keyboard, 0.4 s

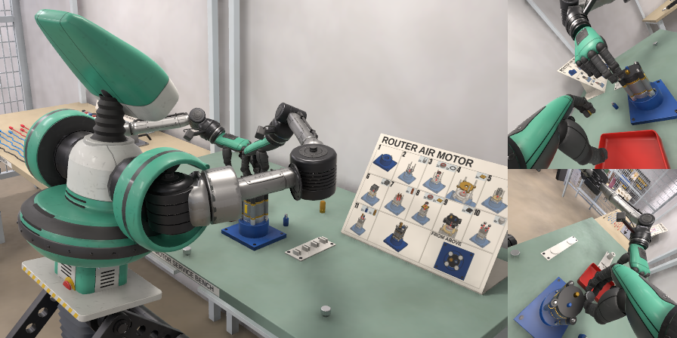R 9 570 1468, 1 100 -2, -78 3 63, 13, tips 15 34 123, 24 62 126, 6 63 125, -10 41 63, -21 39 57. L -22 601 1601, 32 94 -13, -86 34 38, 68, tips 15 -5 125, 24 -88 125, 6 -88 125, -10 -40 66, -22 -39 60. Base. Camera 722, 0 34 94, 100 -1 0

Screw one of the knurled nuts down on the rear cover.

R> s1 e42 l1 x13 ring 0 0 -4 little 0 1 -3
